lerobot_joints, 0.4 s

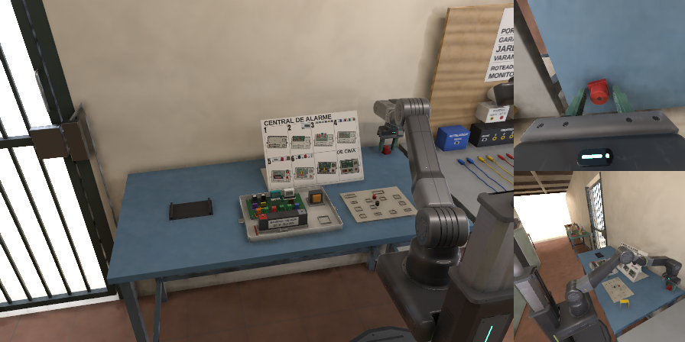R joints 10 68 34 2 70 -11, 793 -192 846, 14 0 -99, 0 100 0, 50. Torso joints 410. Base. Camera -752 668 1771, 84 -12 -53, -17 -99 -3
{"j1.pos": 10.2, "j2.pos": 68.2, "j3.pos": 34.0, "j4.pos": 1.7, "j5.pos": 69.7, "j6.pos": -10.7, "grip.pos": 45, "t1.pos": 409.9, "forward.pos": 0.0, "left.pos": 0.0, "turn_left.pos": 0.0}

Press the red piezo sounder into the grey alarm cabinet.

{"j1.pos": 10.0, "j2.pos": 68.2, "j3.pos": 34.1, "j4.pos": 1.2, "j5.pos": 69.6, "j6.pos": -10.4, "grip.pos": 9, "t1.pos": 409.9, "forward.pos": 0.0, "left.pos": 0.0, "turn_left.pos": 0.0}
